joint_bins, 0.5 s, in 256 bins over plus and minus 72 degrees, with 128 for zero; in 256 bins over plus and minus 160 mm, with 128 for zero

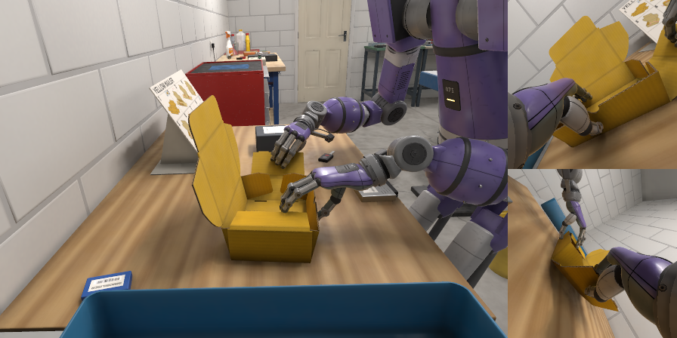R joints 7 23 -3 116 82 -40 -88, 431 -110 867, 65 31 -70, 24 78 58, 0, tips 16 37 124, 23 50 125, 5 50 124, -13 49 122. L joints 7 20 -17 127 -8 -44 22, 437 126 850, 45 -7 -89, -88 17 -45, 62, tips 18 -27 125, 21 -103 125, 4 -107 126, -12 -106 123. Torso joints 456. Base. Camera 650 695 1210, -16 -90 -39, -98 19 -4

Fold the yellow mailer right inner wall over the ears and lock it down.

125 132 130 126 129 127 124 0 128 128 128 128 128 128 128 128 128 128 128 128 129 130 129 130 134 126 130 167 128 128 128 128 128 128 128 128 128 128 128 128 128 128 128 128
